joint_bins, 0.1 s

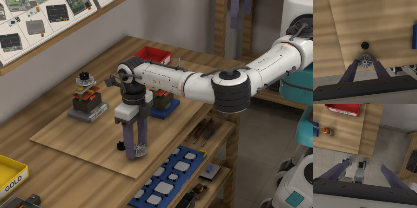R joints 106 43 -83 119 -70 100 -101, 355 -153 205, 0 0 -100, 0 -100 0, 128. L joints 89 77 -97 91 90 -83 12, 433 485 35, 0 0 -100, -4 -100 0, 57. Torso joints 361. Base. Camera -198 1517 955, 40 -74 -54, -89 -46 -3

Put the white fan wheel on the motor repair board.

128 128 128 128 128 128 128 255 128 128 128 128 128 128 128 149 128 128 128 128
